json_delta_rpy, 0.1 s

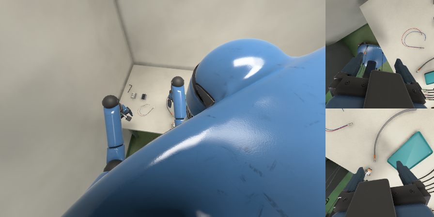R 327 -415 163, 0 0 -100, 0 -100 0, 94. L 458 -54 199, 0 0 -100, 0 -100 0, 94. Camera 76 -45 892, 33 -32 -89, -70 -71 0

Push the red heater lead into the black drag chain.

{"right": {"position": {"x": 0.2, "y": 0.0, "z": -0.3}, "grip": 0.57}, "left": {"position": {"x": -0.1, "y": -0.1, "z": 0.0}}}
